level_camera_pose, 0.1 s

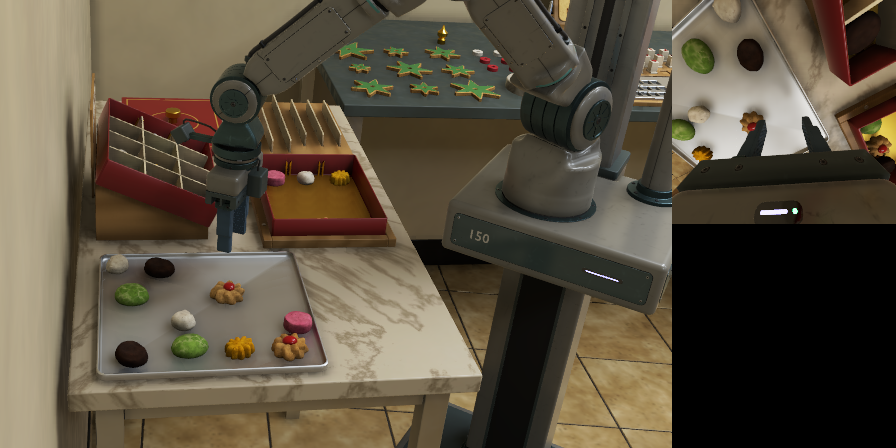R -86 698 1243, 0 100 1, 26 -1 96, 50. Base. Camera 755, 5 47 88, 100 -10 0
R478674561500600501526499596050 B500500500

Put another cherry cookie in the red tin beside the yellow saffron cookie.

R475675550500600500523500597050
